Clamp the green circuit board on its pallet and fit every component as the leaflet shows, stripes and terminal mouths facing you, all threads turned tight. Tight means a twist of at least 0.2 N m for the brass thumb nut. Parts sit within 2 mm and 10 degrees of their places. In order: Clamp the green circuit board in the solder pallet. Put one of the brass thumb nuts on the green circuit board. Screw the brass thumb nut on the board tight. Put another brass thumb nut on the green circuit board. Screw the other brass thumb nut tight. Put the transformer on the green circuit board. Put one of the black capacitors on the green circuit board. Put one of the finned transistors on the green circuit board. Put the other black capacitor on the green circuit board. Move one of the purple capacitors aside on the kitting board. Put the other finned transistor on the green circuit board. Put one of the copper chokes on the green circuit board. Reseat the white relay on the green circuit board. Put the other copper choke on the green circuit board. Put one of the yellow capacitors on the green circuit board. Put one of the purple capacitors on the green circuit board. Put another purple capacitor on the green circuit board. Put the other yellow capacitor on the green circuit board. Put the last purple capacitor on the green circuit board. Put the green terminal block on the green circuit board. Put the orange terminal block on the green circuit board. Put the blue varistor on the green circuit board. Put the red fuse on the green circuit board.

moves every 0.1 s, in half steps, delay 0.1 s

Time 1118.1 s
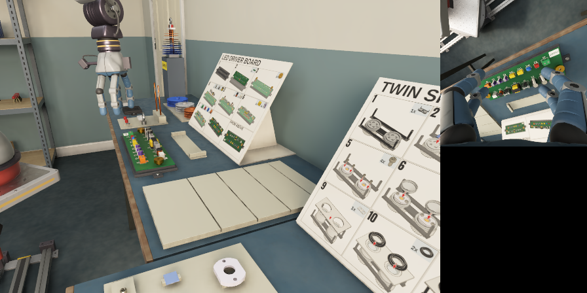C522 R429546450503600493493507599103t518440647i518559647m482559647r482441647e384415405

R491506469510452506500t500490500i500511500m500511500r500489500
R490508472507460504500t500490499i500511499m500511499r500489499
R491514476503468503500t500494500r500493500
R495520483501480502500t500496500
R497526490501492502500i500501500m500501500
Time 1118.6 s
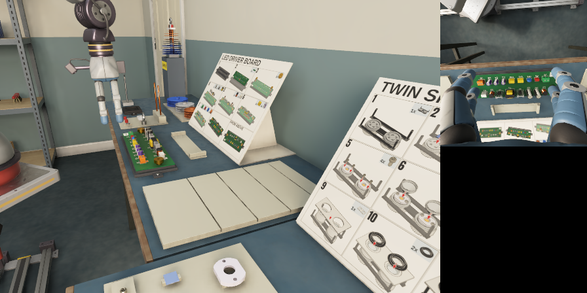C522 R427548444501600500462500592126t518427647i518573646m482574646r482426646e381415400

R499518496
hold
hold
hold
hold
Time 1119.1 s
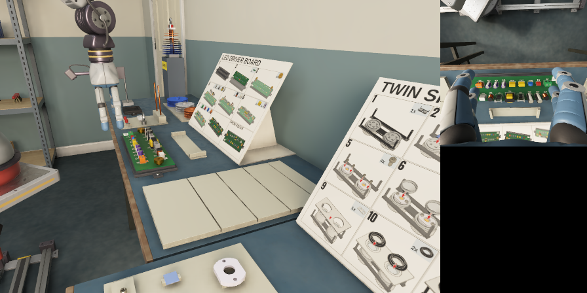C522 R427551443500600500460500592126t518425647i518574646m482574646r482426647e383415402

hold
hold
hold
hold
hold
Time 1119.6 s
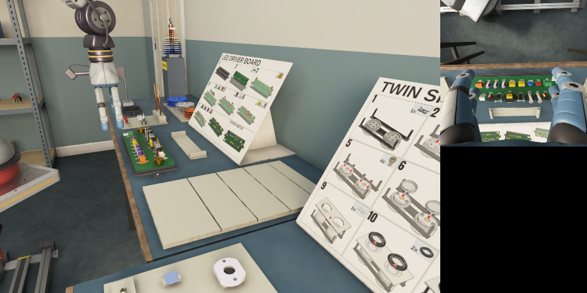C522 R427551443500600500460500592126t518425647i518574646m482574646r482426647e383415402

done
